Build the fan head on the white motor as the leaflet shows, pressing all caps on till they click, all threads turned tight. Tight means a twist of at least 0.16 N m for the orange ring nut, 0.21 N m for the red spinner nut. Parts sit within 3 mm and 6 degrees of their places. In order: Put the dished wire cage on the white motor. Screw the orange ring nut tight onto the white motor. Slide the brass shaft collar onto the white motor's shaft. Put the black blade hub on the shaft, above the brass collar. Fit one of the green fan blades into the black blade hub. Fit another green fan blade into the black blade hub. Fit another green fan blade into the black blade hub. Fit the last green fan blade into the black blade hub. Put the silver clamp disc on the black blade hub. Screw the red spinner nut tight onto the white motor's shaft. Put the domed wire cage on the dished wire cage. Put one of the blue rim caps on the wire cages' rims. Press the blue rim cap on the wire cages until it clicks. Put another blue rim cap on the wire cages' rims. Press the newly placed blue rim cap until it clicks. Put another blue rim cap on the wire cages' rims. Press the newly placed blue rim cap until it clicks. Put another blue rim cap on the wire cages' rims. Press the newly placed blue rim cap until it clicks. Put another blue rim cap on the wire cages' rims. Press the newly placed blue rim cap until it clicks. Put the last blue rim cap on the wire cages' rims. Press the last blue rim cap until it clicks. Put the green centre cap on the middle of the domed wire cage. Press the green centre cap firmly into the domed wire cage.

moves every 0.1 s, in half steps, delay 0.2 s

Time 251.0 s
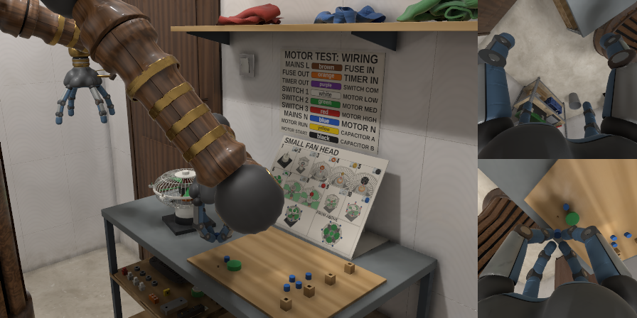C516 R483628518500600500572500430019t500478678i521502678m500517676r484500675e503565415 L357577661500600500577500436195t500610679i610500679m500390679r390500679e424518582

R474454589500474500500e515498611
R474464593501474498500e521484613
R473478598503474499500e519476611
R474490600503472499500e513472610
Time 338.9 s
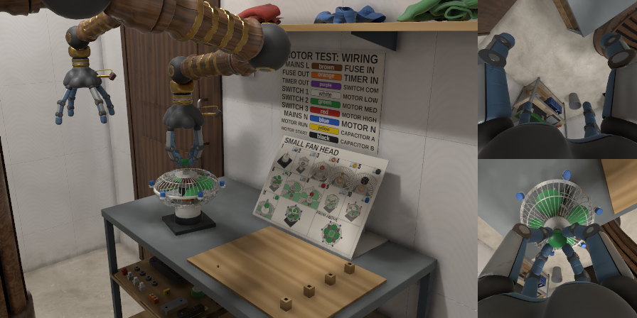C516 R456602594500600500439500421034t500474679i527500679m500528679r473500678e515511511 L357578661500600500577500436195t500610679i610500679m500390679r390500679e426474590

R502508497
R502508497
R502510497
R501508498
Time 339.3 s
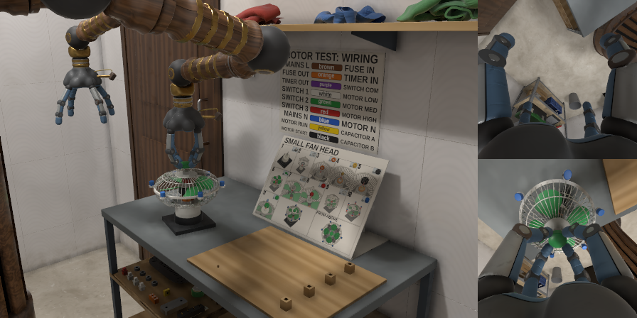C516 R456604594500600500439500421034t500474679i527500679m500528679r473500678e515512510 L357578661500600500577500436195t500610679i610500679m500390679r390500679e426474590

R499506497e497498505
R499504497
R499504497
R499502497
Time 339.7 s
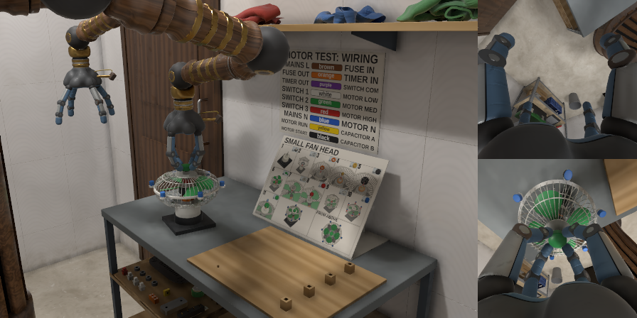C516 R456606595500600500439500421034t500474679i527500679m500528679r473500678e515513511 L357578661500600500577500436195t500610679i610500679m500390679r390500679e426474590

R501502496
R501504496
R499506497
R499508497
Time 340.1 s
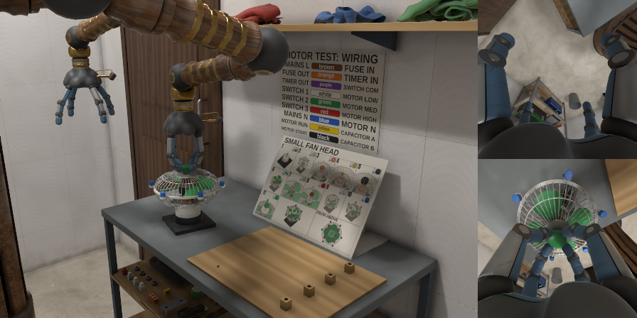C516 R456607595500600500439500421034t500474679i527500679m500528679r473500678e514513511 L357578661500600500577500436195t500610679i610500679m500390679r390500679e426474590

R499508497
R499506497
R501504496
R501502496
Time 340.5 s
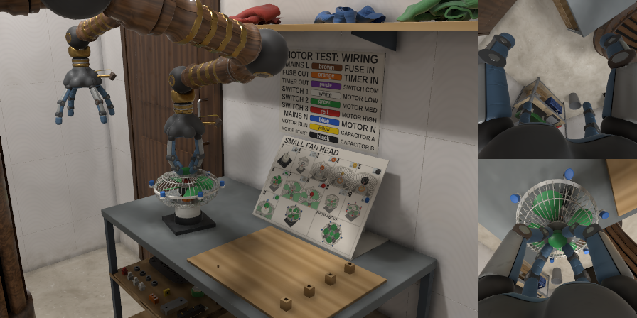C516 R456609595500600500439500421034t500474679i527500679m500528679r473500678e514514511 L357578661500600500577500436195t500610679i610500679m500390679r390500679e426474590

Rt500509496i488500494r511500494
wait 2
Rt500504498i494500497m500493497r506500497
Rt500500501i500500501m500499500r500500501
Rt500499500i501500500m500501500r499500500
Rt500498500i502500500m500502500r499500500
Rt500498499i502500499m500502499r498500499
Rt500497500i503500500m500503500r497500500
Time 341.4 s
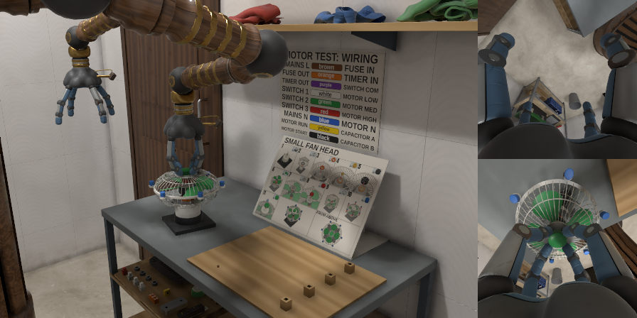C516 R456609595500600500439500421037t500473680i528500679m500529680r471500679e514514511 L357578661500600500577500436195t500610679i610500679m500390679r390500679e426475590

Rt500492499i508500500m500507500r491500500
Ri506500500m500505500r493500501
Rr496500500
hold
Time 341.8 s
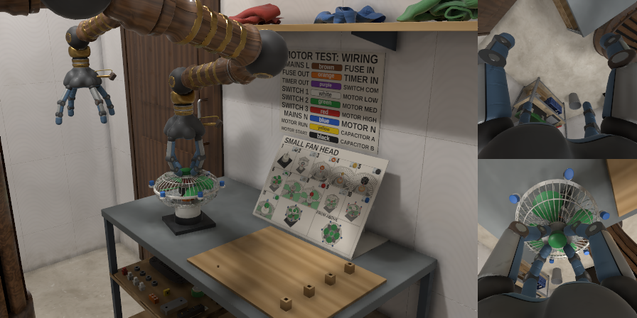C516 R456609595500600500439500421047t500467679i533500679m500534679r466500678e514515511 L357578661500600500577500436195t500610679i610500679m500390679r390500679e426475590

R499496497
R499490497
R499482497
R501476498
R488478482
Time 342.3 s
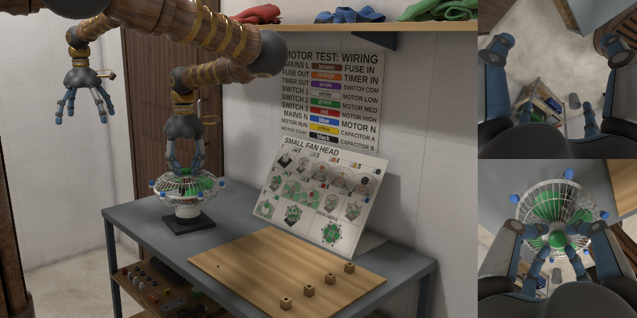C516 R456609595500600500439500421053t500464679i535500679m500536679r464500678e514514511 L357578661500600500577500436195t500610679i610500679m500390679r390500679e426474590

R467486456
R463498451e507504490
R481506471
R497510491
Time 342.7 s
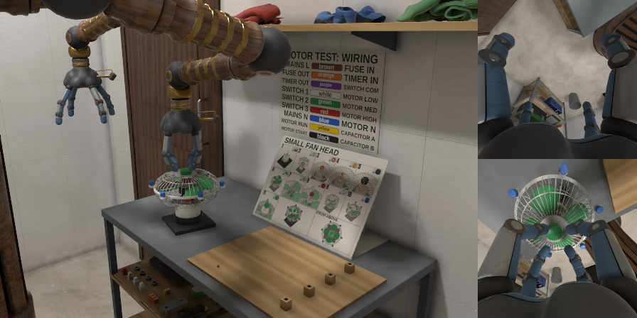C516 R453605591500600500439500421053t500464679i535500679m500536679r464500678e516513509 L357578661500600500577500436195t500610679i610500679m500390679r390500679e426474590

R501514498
R501514498t500500501
R498516496
R497516493
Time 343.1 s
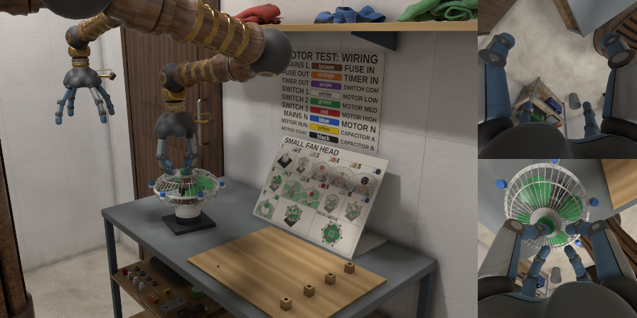C516 R451606587500600501439501421051t500465678i535500679m500536679r464500678e516514509 L357578661500600500577500436195t500610679i610500679m500390679r390500679e426475590

R497518493t500496503
hold
Rt500495503
Rt500494503
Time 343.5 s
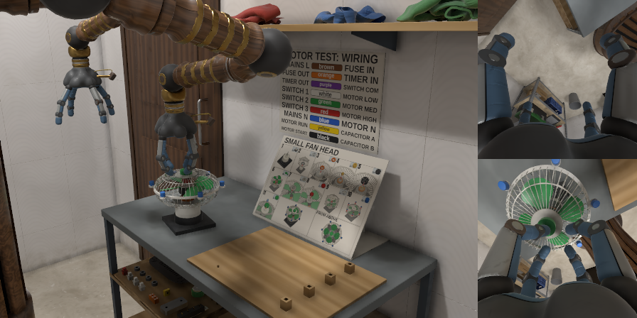C516 R451606588501600502439502421049t500467677i535500679m500536679r464500678e516514508 L357578661500600500577500436195t500610679i610500679m500390679r390500679e426475590

Rt500493504
Rt500492504
R497516493t500485504i506500500m500506499r494500500
R497514493t500477504i512500501m500512500r489500501
R499508494t500469503i517500500m500517500r484500500
R501498498t500461502i519500500m500519500r482500500
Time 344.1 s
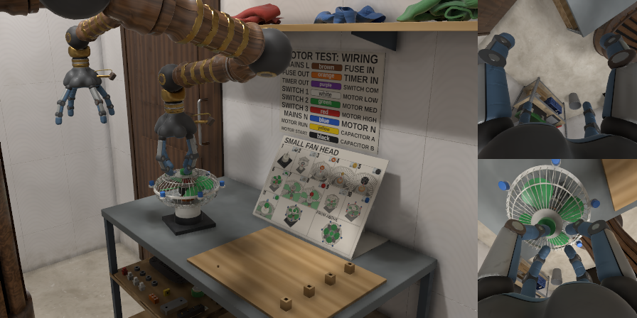C516 R451606588502600502439503421051t500466677i536500679m500536679r463500678e516514508 L357578661500600500577500436195t500610679i610500679m500390679r390500679e426475590

R504486493t500459500i519500500m500519500r481500500
R507470486t500486499i514500500r486500500
R519462467t500505499
R531462446t500514500e538476458
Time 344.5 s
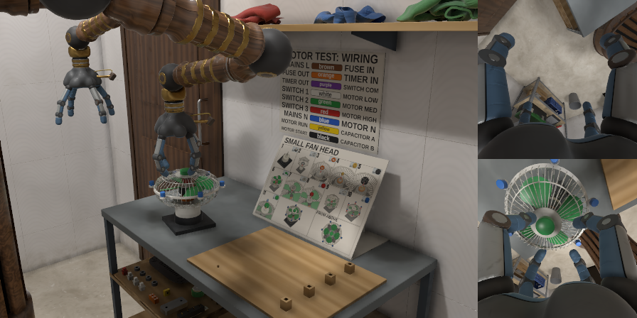C516 R451605587500600501439501421110t500427679i557500679m500557679r444500679e516514508 L357578661500600500577500436195t500610679i610500679m500390679r390500679e426475590

R546468427
R556478412
R564490403
R567498400t500501500e549488401
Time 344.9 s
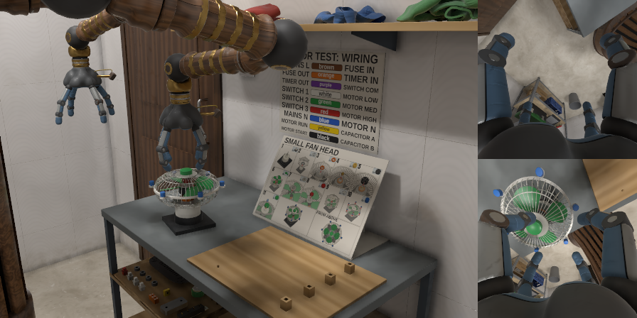C516 R458597577500600501439501421111t500434679i565500679m500564679r436500679e525509498 L357577661500600500577500436195t500610679i610500679m500390679r390500679e426474590

R567504400e543486399
R562506404e536488399
R554504416
R542502434
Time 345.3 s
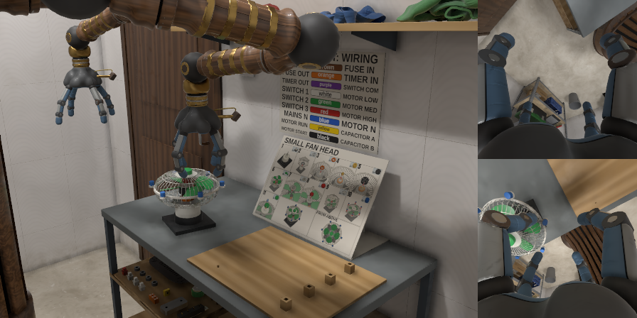C516 R472597556500600501439501421110t500435679i565500679m500564679r436500679e537507476 L357578661500600500577500436195t500610679i610500679m500390679r390500679e426475590

R527502456
R514502476
R505500489
hold
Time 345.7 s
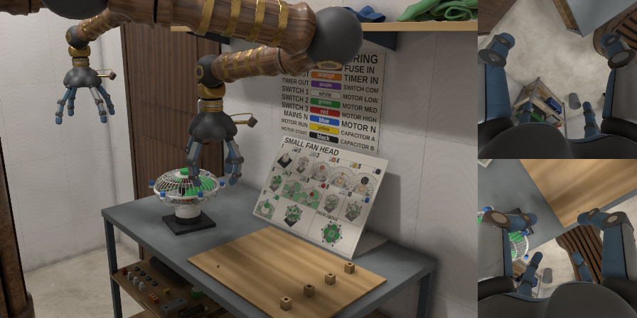C516 R482597542500600501439500421110t500435679i565500679m500564679r436500679e542505459 L357577661500600500577500436195t500610679i610500679m500390679r390500679e426475590

hold
R498500499
hold
hold
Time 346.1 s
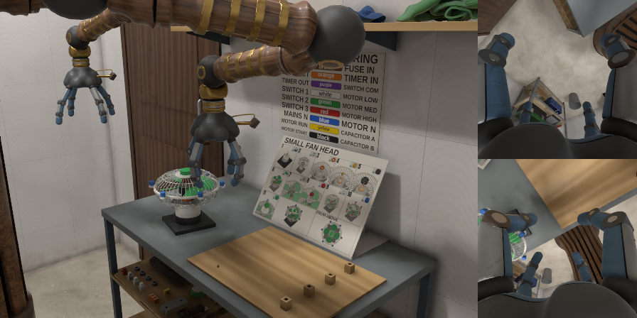C516 R483598541500600500439500421110t500435679i565500679m500564679r436500679e542504457 L357578661500600500577500436195t500610679i610500679m500390679r390500679e426475590

hold
R497500501
hold
hold
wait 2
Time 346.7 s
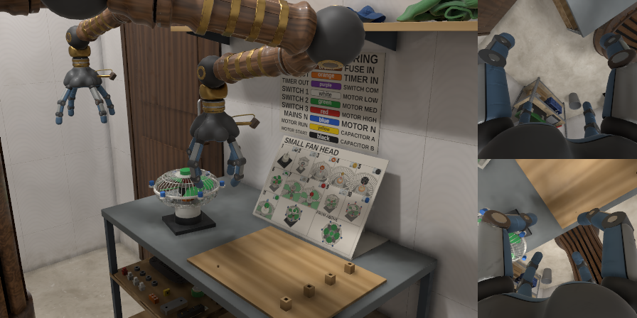C516 R483598541500600500439500421110t500435679i565500679m500564679r436500679e542505458 L357577661500600500577500436195t500610679i610500679m500390679r390500679e426475590

hold
hold
hold
hold
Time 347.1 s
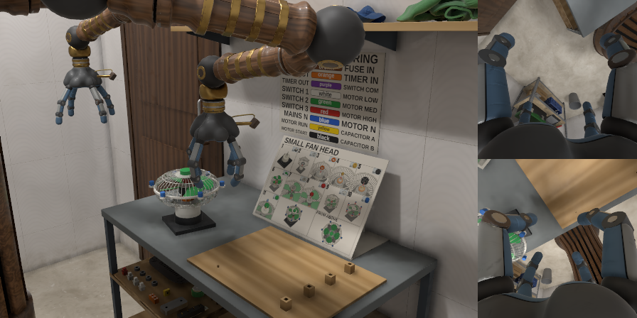C516 R483598541500600500439500421110t500435679i565500679m500564679r436500679e542505458 L357577661500600500577500436195t500610679i610500679m500390679r390500679e426475590

hold
hold
hold
hold
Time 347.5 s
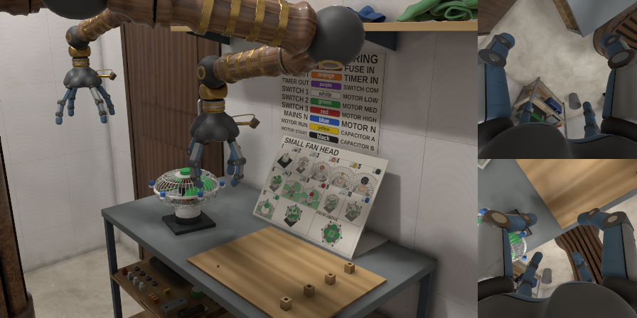C516 R483598541500600500439500421110t500435679i565500679m500564679r436500679e542505458 L357578661500600500577500436195t500610679i610500679m500390679r390500679e426475590

done
